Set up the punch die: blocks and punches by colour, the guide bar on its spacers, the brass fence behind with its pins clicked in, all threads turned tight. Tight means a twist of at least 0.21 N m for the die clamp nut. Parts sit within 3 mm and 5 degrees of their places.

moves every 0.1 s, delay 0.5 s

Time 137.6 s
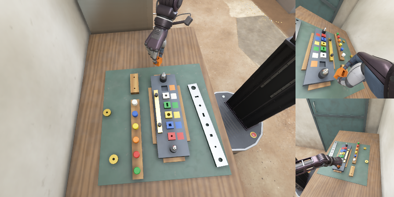C562 R504614354501600491441494419013t513522604i513555605m506538553r492535548l482535543e557556428

R509514484497521501500
R508517486497520501500
R507520488498520501500
R506524490498520501500
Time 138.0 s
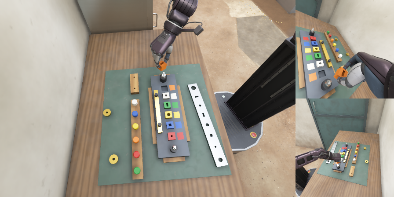C562 R508614347499599489421493439013t513522604i513555605m506538552r492535548l482535543e555552425

R506525492498520501500e494518479
R504523495498517501500e495514480
R503519497499513501500e497513485
R502511499500507501500e499510493
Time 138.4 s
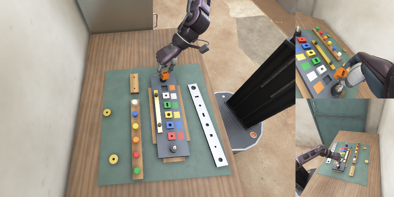C562 R511620340494599486407489464013t513522604i513555605m506538552r492535548l482535543e552557418

Re500504498
hold
hold
R501499499
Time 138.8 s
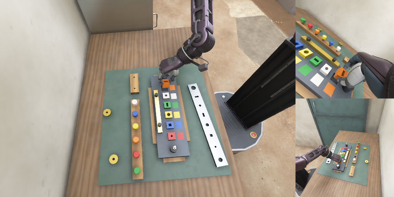C562 R512630337489598486401488489013t513522604i513555605m506538552r492535548l482535543e549564410

R501500499499500500500
R500500498499501499500
R500501499
R500502499500501499500
R501504500
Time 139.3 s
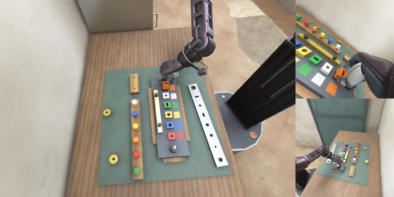C562 R512632337488598486401487493013t513522604i513555605m506538552r492535548l482535543e549567408

R501503499
R502502500
R503500502
R503500502502500499500
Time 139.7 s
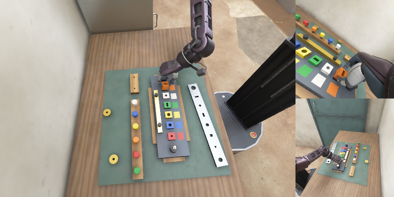C562 R511633337489598486401488494013t513522604i513555605m506538552r492535548l482535543e549567408

R501500499506500496500
R500501496509500493500
R499501496510500492500e496490480
R499502497508500493500
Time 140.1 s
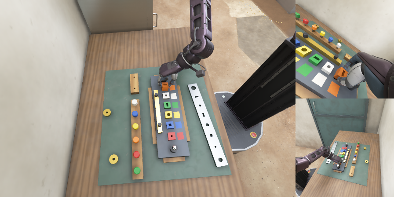C562 R512634337489598486401489495013t513522604i513555605m506538552r492535548l482535543e549568407

R500502497
R500503498
R501504499
R501504500
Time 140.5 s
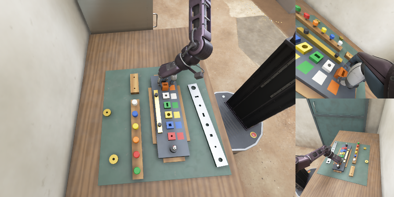C562 R512635337496600494400496494012t513522604i513555605m506538552r492535548l482535543e548567405

hold
hold
hold
Rt501507499i501494499
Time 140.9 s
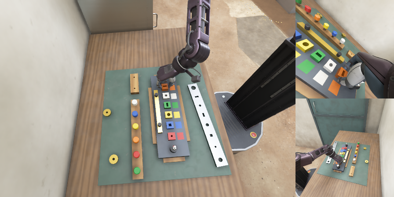C562 R511636336501600499400501494013t513522604i513555605m506538552r492535548l482535543e547565400

Rt500499500i500499500
R501499499t500498500i500502500
Rt500497500i500503500
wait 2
Rm500499503r500500501l500499502
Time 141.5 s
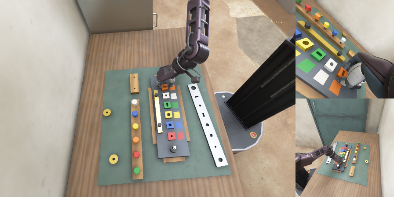C562 R511637336501600499400501494013t513522605i513555605m506538552r492535548l482535543e547566400

Rt500501500m500498506r500499503l500499504
Rm500498506
Rm500499506r500499505
R501498500m500500504l501498503
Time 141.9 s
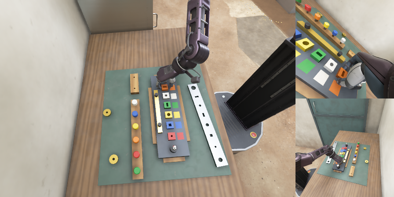C562 R511637336501600499400501494018t512518605i513559606m506538552r492535548l482535543e547566400

R501495500r500500504l501499503
R501492500r500500502
R501489500
R501487499
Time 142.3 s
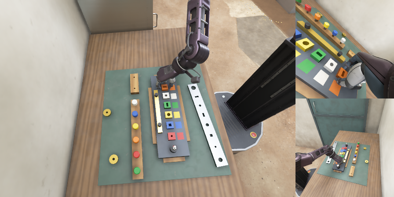C562 R511637336501600499400501494016t513519605i513559606m506536558r492534550l482534546e547566400

R502486499l500500501
R502488499m500500501r500500501
hold
hold
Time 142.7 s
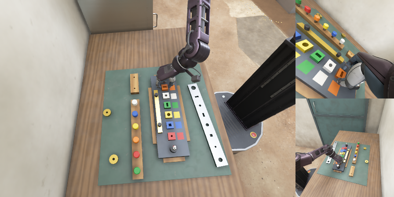C562 R511635336501600499400501494016t513519605i513559606m506536561r492534555l482533549e547565400

hold
hold
Ri500501500
Rt500497501i500505501m499500504
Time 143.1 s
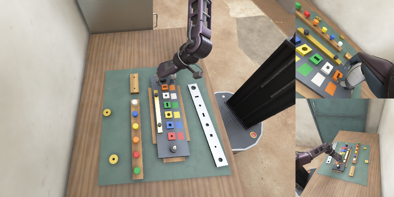C562 R511630336501600499400501494016t513519605i513559606m506536562r492534555l482533550e547563401

Rt500488501i501514501m499502517
Rt500478500i503522500m498519535
Rt500475498i506523498m498547538
Rt500481497i506516497m501547524
Ri504508498m502536507
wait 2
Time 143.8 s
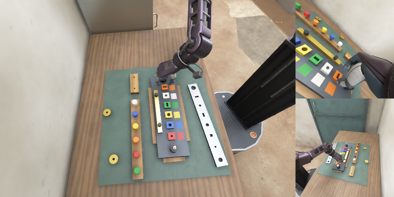C562 R511630336501600499400501494022t512515606i513565607m505536568r492534556l482533550e547563401

Rm500502500
hold
R502499499t500509501i500493501m500493500
R505498496t500517501i500485501m500488500
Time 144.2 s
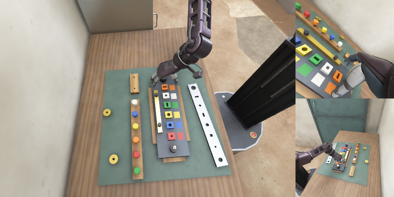C562 R511630336501600499400501494081t512491604i519588604m505583606r492534556l482533550e547563401

R510497492t500516501i500486501m500488500
R518497485500499500500t500507500i500489500m500488500
R525498479500498500500t500505500i500496500m500495500e498492481
R532499473501497501500i500497500m500495500
R538499468501497501500t500507500i500499500m500499500
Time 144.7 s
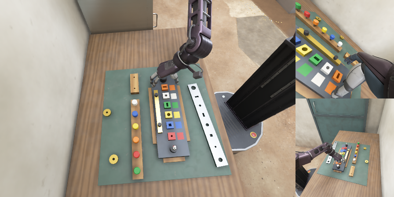C562 R511630336501600499400501494078t512494604i520585605m505585605r492534556l482533550e547563401

R541501466500497500500t500501500i500501500
R542502465500496500500i500499500m500499500
R541505465500496500500
R541508465500497500500i500499500
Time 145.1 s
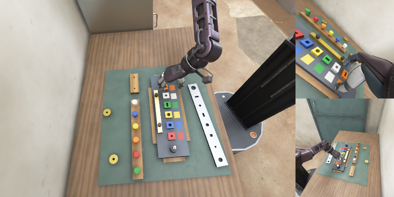C562 R519630329501600499400501492053t512507604i520572605m505573605r492534556l482533550e547562397

R537510469500497501500
R531511474
R522512482500498500500
R514512489
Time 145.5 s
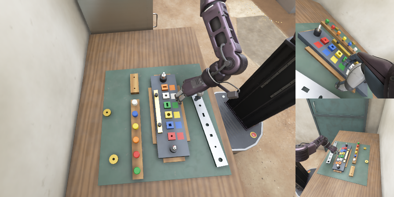C562 R534630315500600500401500487050t512509604i520571606m505572605r492534556l482533550e546563384

R507508495
hold
hold
hold
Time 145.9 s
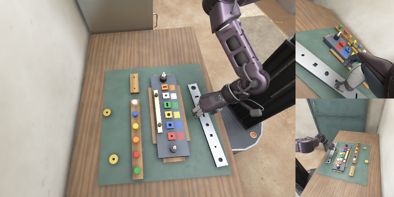C562 R548635302500600500401500483050t512509604i520571606m505571605r492534556l482533550e549564367

hold
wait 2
R501500500
hold
hold
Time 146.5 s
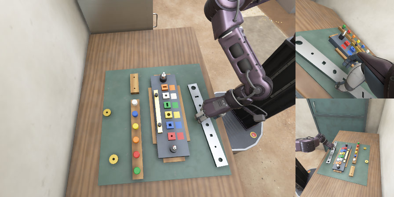C562 R550638300500600500402500483050t512509604i520571606m505571605r492534556l482533550e551567363

R501505501e502494494
R501510501501499500500e502494494
R501513501e503497492
R501512500e502503496
R501509500e502503496
R501505500
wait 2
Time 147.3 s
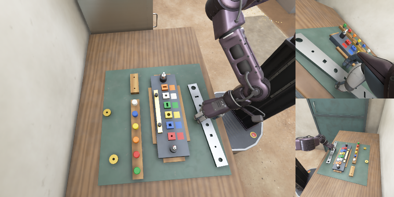C562 R550640301500600501402500482050t512509604i520571606m505571605r492534556l482533550e551565362

Rt500505500i500495500m500495500
hold
Rt500505500m500495500
R502501500t500504500i500495500m500495500
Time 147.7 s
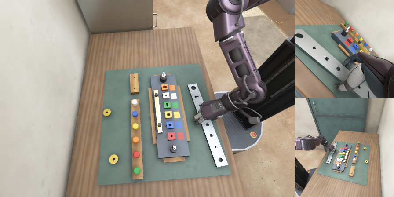C562 R550644301500600500402500482050t512509604i520570605m505571605r492534556l482533550e552566360

Rt500504500i500495500m500495500
Rt500499500i500495500m500495500
Ri500495500m500501500
Ri500494500m500501500
Ri500494500
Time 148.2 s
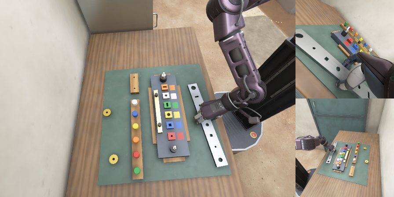C562 R550644301500600500402500482042t512513604i520568606m505567605r492534556l482533550e552566360

Ri500496500
Rt501513498i499493498m500493498r500500499l500500499
Rt502527493i498486496m500487496r500500497l500500498
Rt503536488i498481494m500483494l501500498
R502500500l501500498
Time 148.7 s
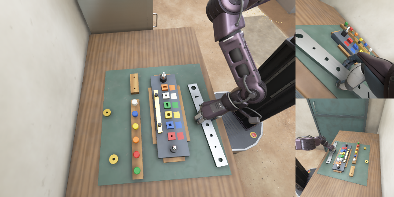C562 R550643301500600500402500482040t512512604i520564606m505565605r492534556l482533550e552566360

R502499500i498480495m499483495r500500498l501500498
R501498500r500500498
R501496500r500500498l500500498
R501494500e500493499
R501492500t504535487r500500498l500500498e501488496
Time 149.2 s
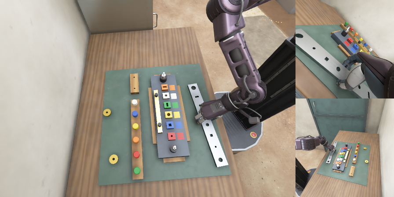C562 R550644301500600500402500482034t512515604i520562605m506562605r492534553l482533548e552566360

R501488500e501484496
R501484500e500485499
R499480500500501501500m500484493r499501498l500501499e500483501
R496475501
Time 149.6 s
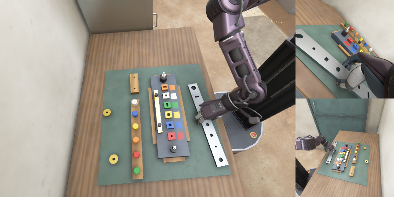C562 R550643301500600501402501482034t512515604i520561606m505562605r492534551l483533546e552566360

R492472501500502500500
R488471502
R484473504500502500500
R478474505
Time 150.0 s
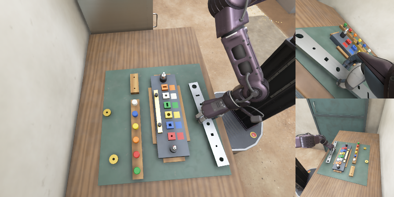C562 R550640301500600501402500482034t512515604i520561606m505562605r492534549l483533544e552561359

R475476505500502500500
R473480506500503500500
R471483506499503501500
R471486506499503501500
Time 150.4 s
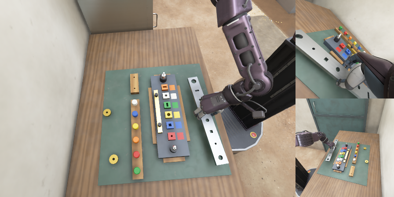C562 R546631302500600501401500484034t513515604i520561606m506561605r491535548l482534544e551555362

R471489506
R472492506500502500500
R474494506
R478495505500501501500
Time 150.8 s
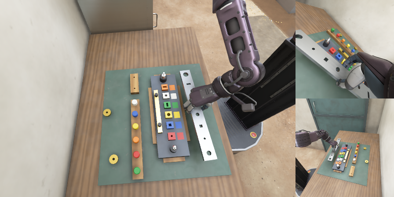C562 R535623305500600501401500488034t513515604i520561606m506561605r491535548l482534544e550550368

R483496504500501501500
R486497503
R491497502500501500500
R495497501
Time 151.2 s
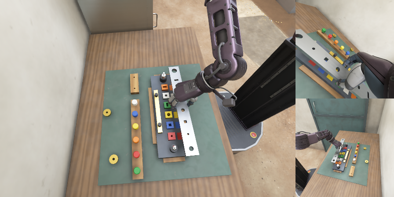C562 R522621308500600501400500491034t513515604i520561606m506561605r491535548l482534544e549550373

R499496500
R501496500
hold
hold
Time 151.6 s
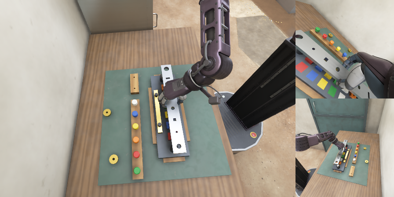C562 R514621310500600501400500492034t513515604i520561606m506561605r491535548l482534544e548552374

hold
hold
R504495499
hold
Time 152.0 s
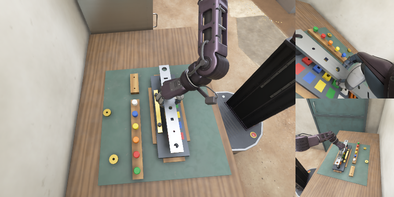C562 R513621310500600501400500492034t513515604i520561606m506561605r491535548l482534544e548552374

hold
hold
R500498501
R499501501499500500500t503535487i499482495r500501499l500501499
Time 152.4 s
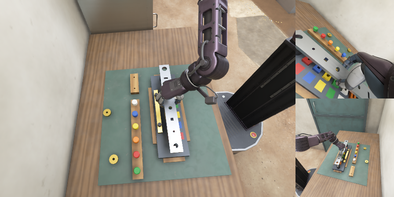C562 R513622310500600501400500492034t513515604i520561606m506561605r491535548l482534544e548552374

R500504501
R501503500
R502502500e500501497
R502501500e500500497
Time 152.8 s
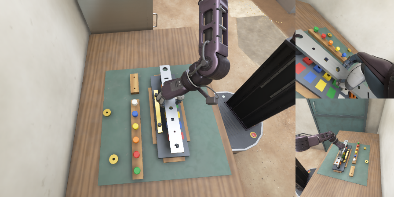C562 R513621310500600501400500492034t513515604i520561606m506561605r491535548l482534544e548552374

R502500500e500500499
R502498500e500500499
Re500499499
hold
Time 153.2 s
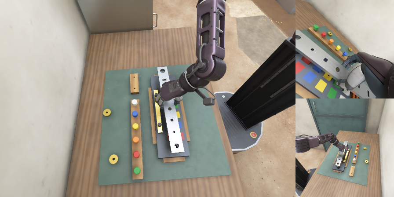C562 R513625310500600500400500492034t512515604i521561606m506562605r491536547l482535543e548554375

hold
R502493500
R502491500
R502490500500501500500
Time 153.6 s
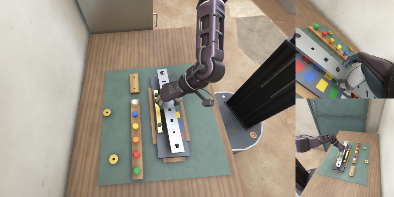C562 R513626310500600500400500492034t512515604i521561606m506562605r491536547l482535543e548555374

R502492500500503500500t505535487m498483493r500501500
R502492499500503500500
R502493499500503500500
hold
hold
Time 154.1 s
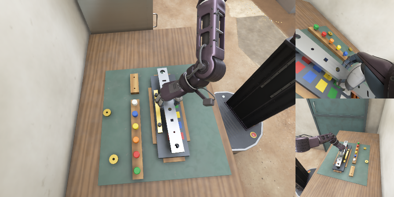C562 R513625310500600500400500493034t512515604i521561606m506562605r491536547l482535543e548554374

R502494500500499500500
R502493500500497500500
R502493500500497500500
R502494500500497501500
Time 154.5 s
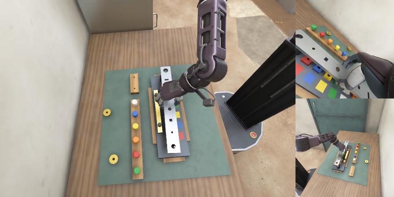C562 R513624310501600500400501497034t513515604i521561606m505561605r491536547l482535543e548554374

R502494500
R502495500500499500500
R502495500
hold
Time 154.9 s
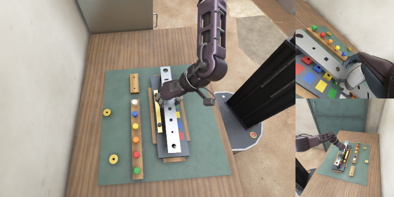C562 R513623310501600500400501494034t513515604i521561606m505561605r491536547l482535543e548553374

hold
R502499500
R502502500
R502503500
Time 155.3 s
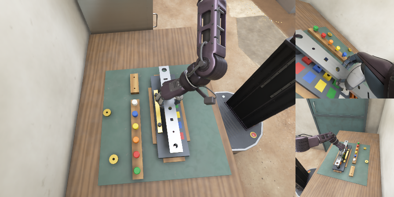C562 R513623310501600500400501492034t513515604i521561606m505561605r491536547l482535543e548553375

R502502500
hold
hold
R502495499
